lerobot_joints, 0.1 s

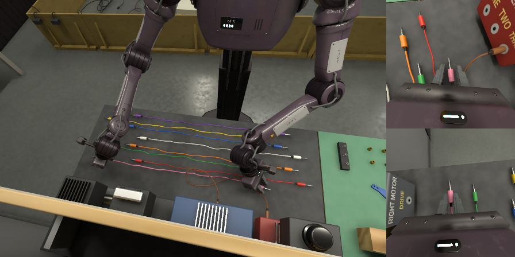R joints 12 33 -12 74 11 -84 85, 501 -521 921, 0 -57 -82, -100 1 0, 13. L joints 25 18 -65 76 26 -91 101, 498 166 867, 25 52 -81, 93 -35 7, 28. Torso joints 894. Base. Camera 702 -17 1731, -43 -15 -89, -18 98 -7
{"right_j1.pos": 12.0, "right_j2.pos": 32.6, "right_j3.pos": -11.6, "right_j4.pos": 74.2, "right_j5.pos": 10.8, "right_j6.pos": -84.3, "right_j7.pos": 84.7, "right_grip.pos": 12, "left_j1.pos": 25.4, "left_j2.pos": 18.2, "left_j3.pos": -64.5, "left_j4.pos": 75.8, "left_j5.pos": 26.2, "left_j6.pos": -91.0, "left_j7.pos": 100.7, "left_grip.pos": 25, "t1.pos": 894.3, "forward.pos": 0.0, "left.pos": 0.0, "turn_left.pos": 0.0}

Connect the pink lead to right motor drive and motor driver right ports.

{"right_j1.pos": 12.0, "right_j2.pos": 32.6, "right_j3.pos": -11.7, "right_j4.pos": 74.3, "right_j5.pos": 10.8, "right_j6.pos": -84.4, "right_j7.pos": 84.7, "right_grip.pos": 0, "left_j1.pos": 26.1, "left_j2.pos": 16.7, "left_j3.pos": -65.8, "left_j4.pos": 75.0, "left_j5.pos": 26.6, "left_j6.pos": -91.7, "left_j7.pos": 101.4, "left_grip.pos": 25, "t1.pos": 894.4, "forward.pos": 0.0, "left.pos": 0.0, "turn_left.pos": 0.0}
